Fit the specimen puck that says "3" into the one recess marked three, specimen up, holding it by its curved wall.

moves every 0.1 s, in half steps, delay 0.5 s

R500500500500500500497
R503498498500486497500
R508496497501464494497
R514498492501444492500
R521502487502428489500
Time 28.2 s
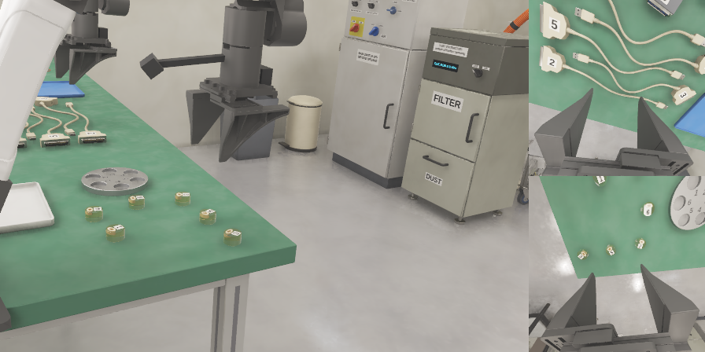C521 R485561431498600500437499578075 L391563543500600498436501577075

R527508480502420489500
R536510468501414487495
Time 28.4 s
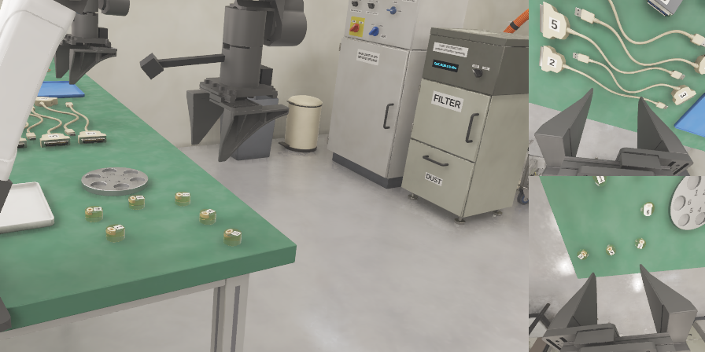C521 R485561431498600500437499578072 L391563543500600498436501577075

R546510461502408486500
R551512455502402486497
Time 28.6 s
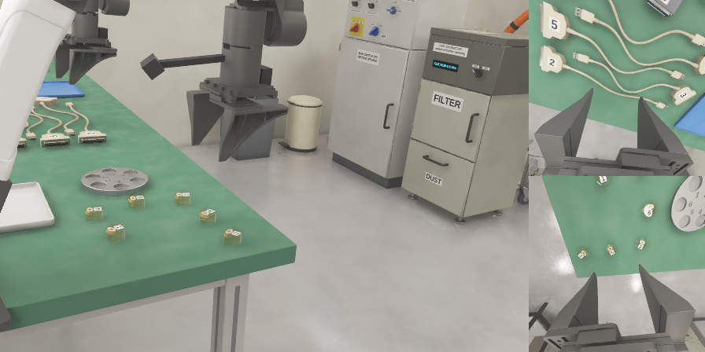C521 R485561430498600500431499573069 L391563543500600498436501577075

R553514454501396487500
R553516451501394487497
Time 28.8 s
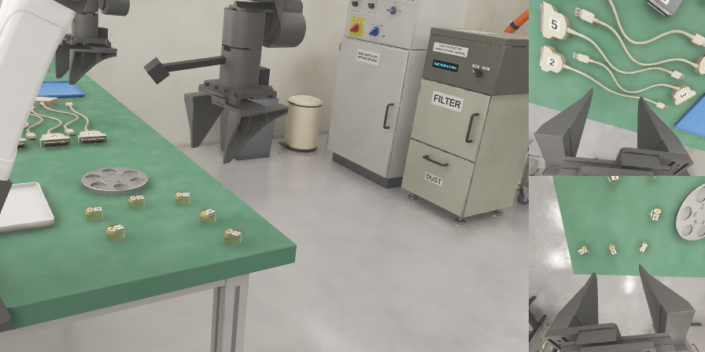C521 R485562430498600500424499565069 L391563543500600498436501577075

R551518455498390487500
R548520460498390487500
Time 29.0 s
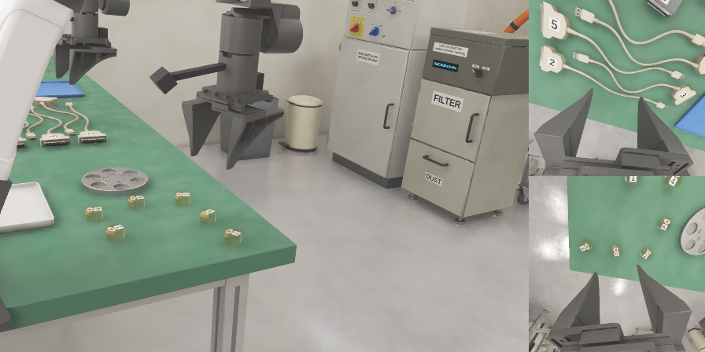C521 R487565427499600499411500546064 L391563543500600498436501577075

R543520468499392488500
R541520475499396488495
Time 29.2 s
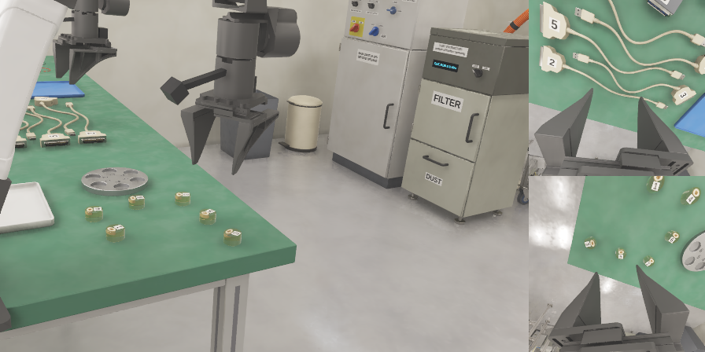C521 R488566425500600499405500532061 L391563543500600498436501577075

R537518480498402491500
R532518486498410491497
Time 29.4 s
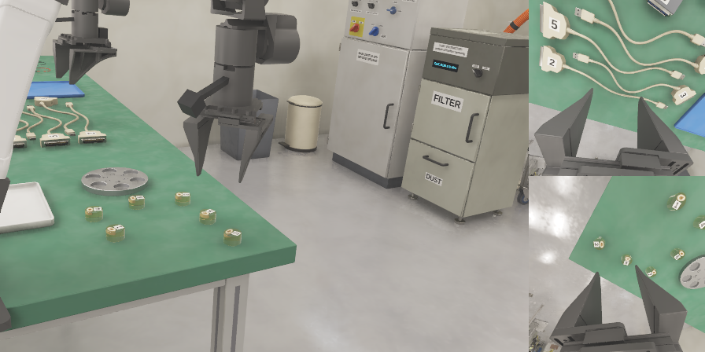C521 R491568421500600498401501511058 L391563543500600498436501577075

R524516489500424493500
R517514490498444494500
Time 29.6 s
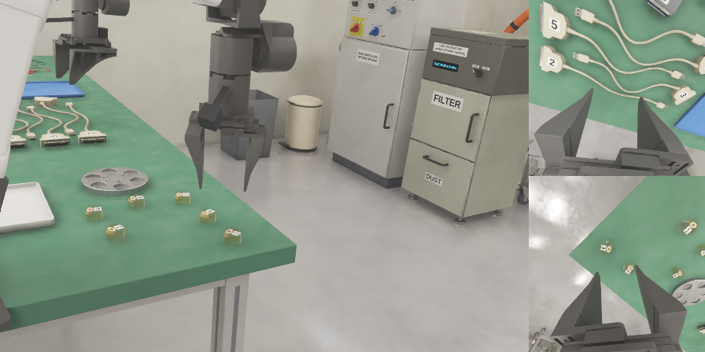C521 R492570417501600498401501488058 L391563543500600498436501577075

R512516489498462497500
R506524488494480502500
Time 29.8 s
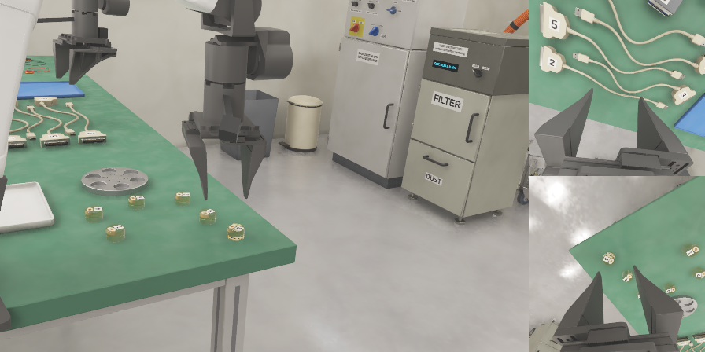C521 R493573415502600497406501467053 L391563543500600498436501577075

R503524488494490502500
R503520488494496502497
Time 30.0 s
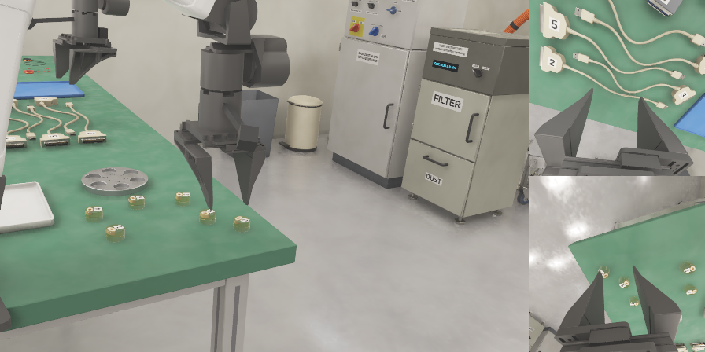C521 R494575414502600497414500450050 L391563543500600498436501577075

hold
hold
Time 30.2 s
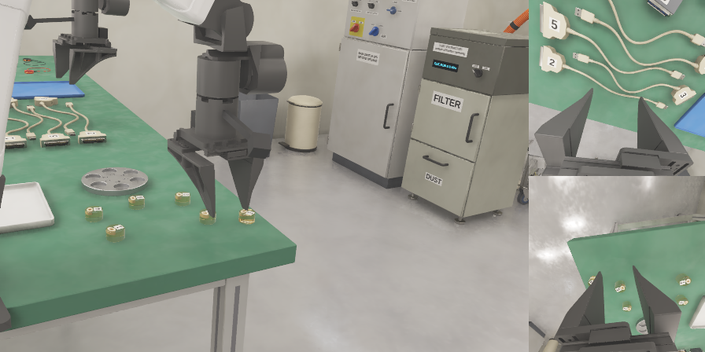C521 R494577413501600497421499439050 L391563543500600498436501577075

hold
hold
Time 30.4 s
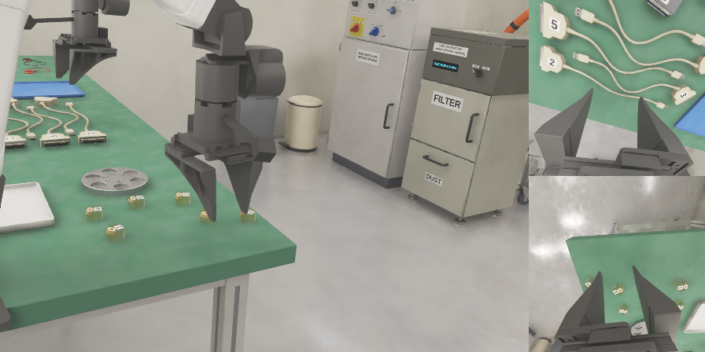C521 R495578413501600496424498435050 L391563543500600498436501577075

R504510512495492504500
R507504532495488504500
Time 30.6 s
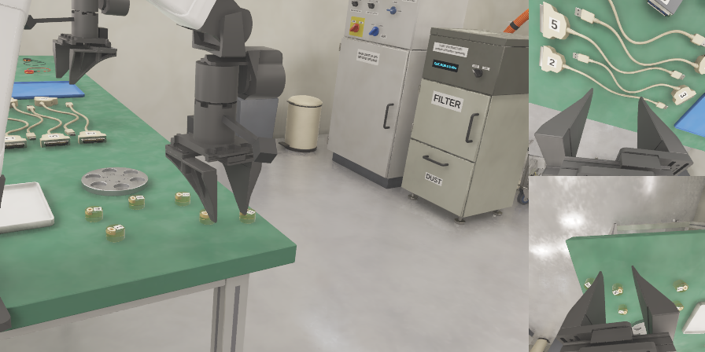C521 R495578413501600496424498435047 L391563543500600498436501577075

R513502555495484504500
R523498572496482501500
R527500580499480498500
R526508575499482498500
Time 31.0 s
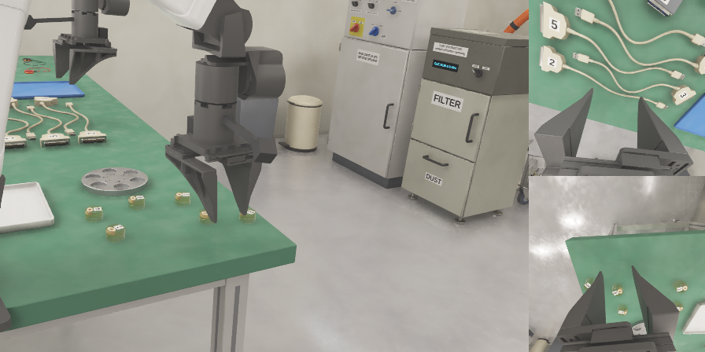C521 R495578412501600496424498435047 L391563543500600498436501577075

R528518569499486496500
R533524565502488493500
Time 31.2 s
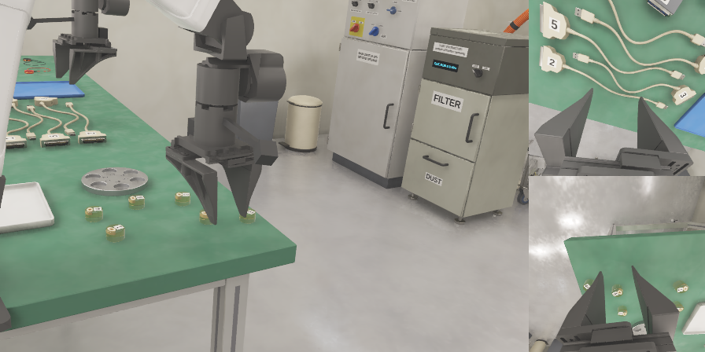C521 R495579414500600495425496434047 L391563543500600498436501577075

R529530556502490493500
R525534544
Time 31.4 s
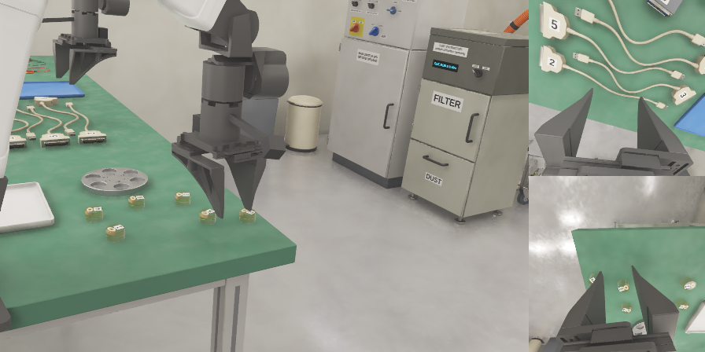C521 R497578421501600496429498430047 L391563543500600498436501577075

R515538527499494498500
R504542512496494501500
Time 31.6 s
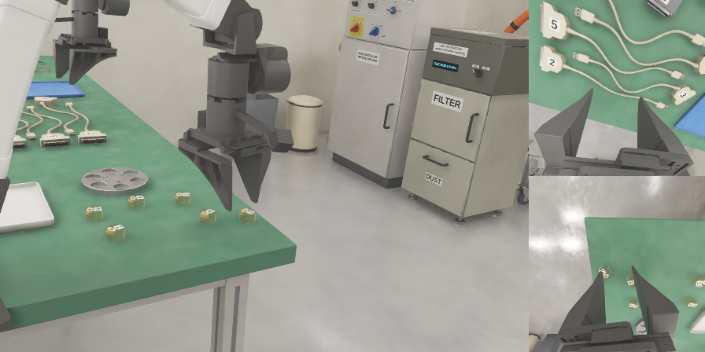C521 R499579425502600496430499428047 L391563543500600498436501577075

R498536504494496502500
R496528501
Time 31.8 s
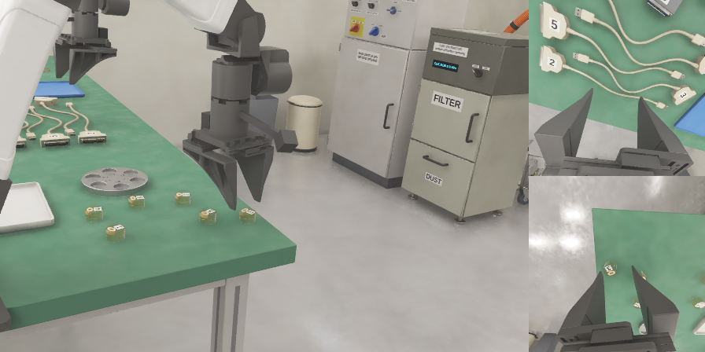C521 R500581430502600497432499426047 L391563543500600498436501577075

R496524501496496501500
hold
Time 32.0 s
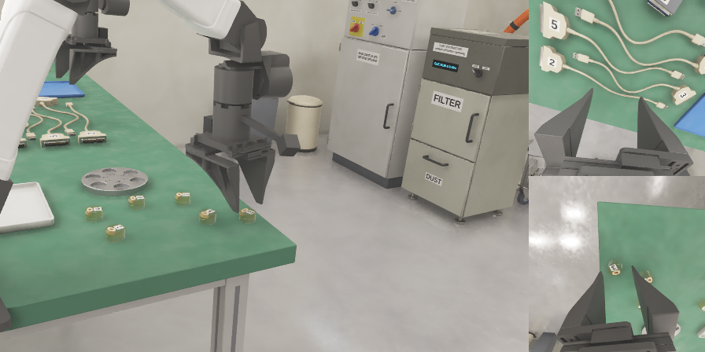C521 R501582431503600497433500426047 L391563543500600498436501577075

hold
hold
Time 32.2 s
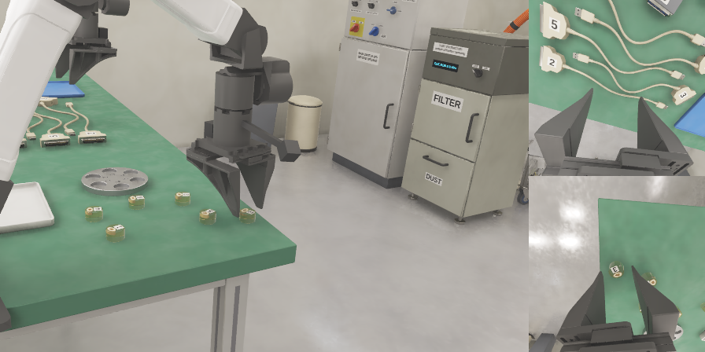C521 R501585432502600496433498426047 L391563543500600498436501577075

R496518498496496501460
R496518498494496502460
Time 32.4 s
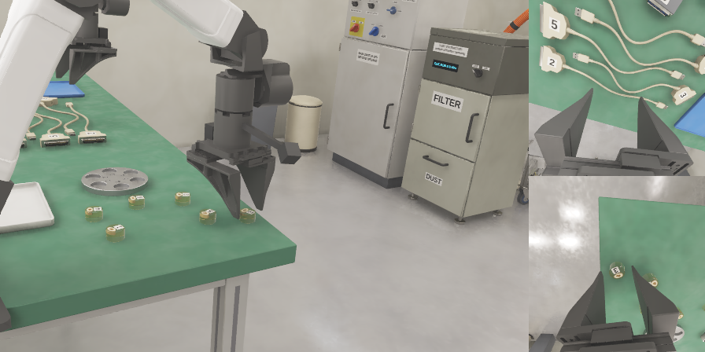C521 R501585432502600496433499425047 L391563543500600498436501577075

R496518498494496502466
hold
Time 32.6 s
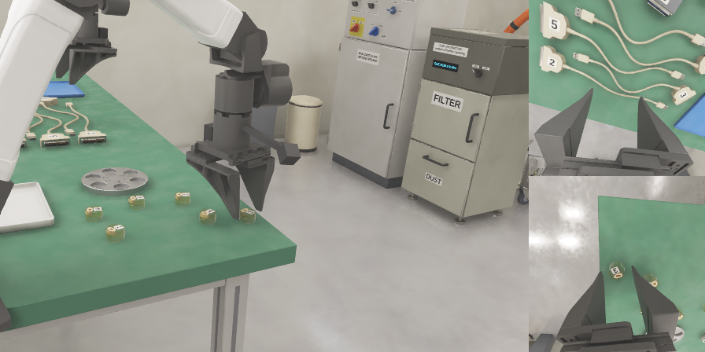C521 R501585432502600496433498425047 L391563543500600498436501577075

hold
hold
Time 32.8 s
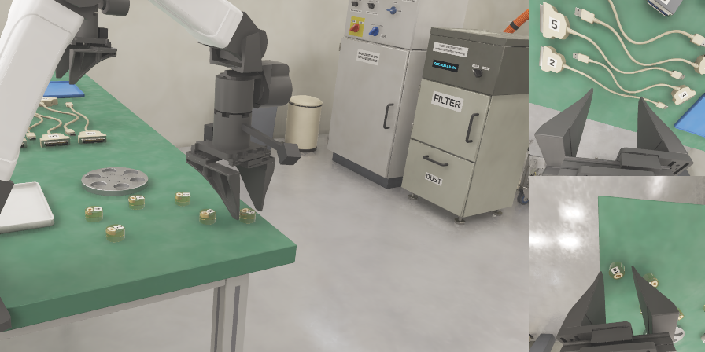C521 R501585432502600496433499425045 L391563543500600498436501577075

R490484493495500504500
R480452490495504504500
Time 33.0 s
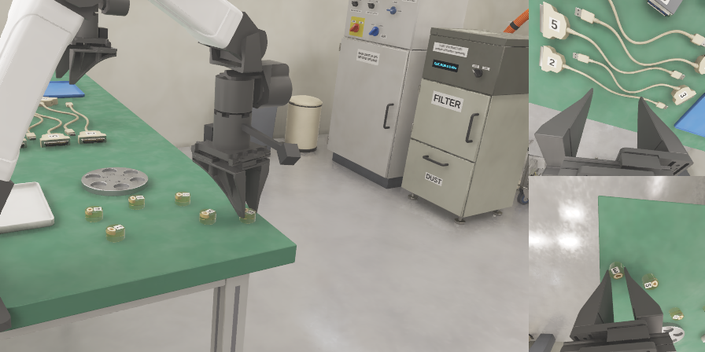C521 R501585432502600496433499425024 L391563543500600498436501577075

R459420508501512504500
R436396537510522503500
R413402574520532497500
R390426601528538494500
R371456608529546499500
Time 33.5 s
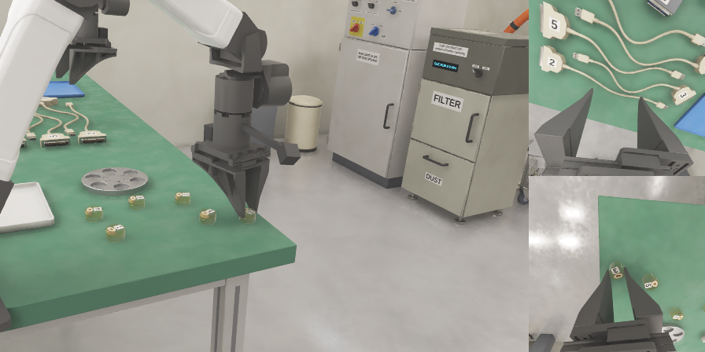C521 R500585432502600496433498425023 L391563543500600498436501577075

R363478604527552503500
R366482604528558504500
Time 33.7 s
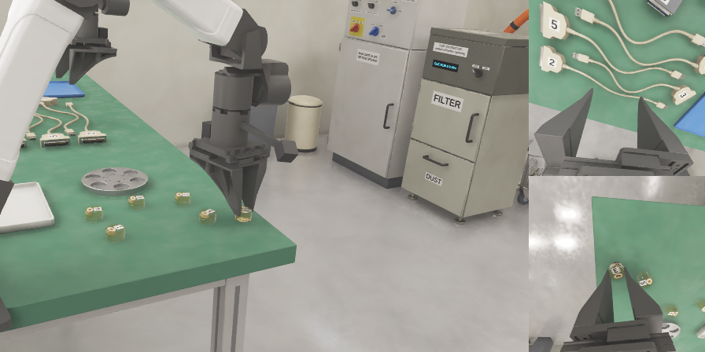C521 R498583431499600494432495426023 L391563543500600498436501577075

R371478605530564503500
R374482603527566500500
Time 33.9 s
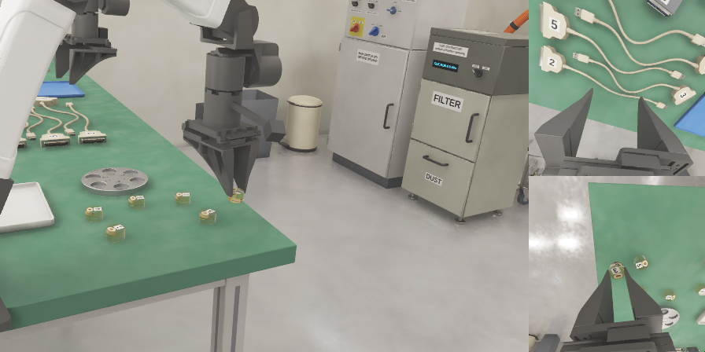C521 R494576437501600498429499429023 L391563543500600498436501577075

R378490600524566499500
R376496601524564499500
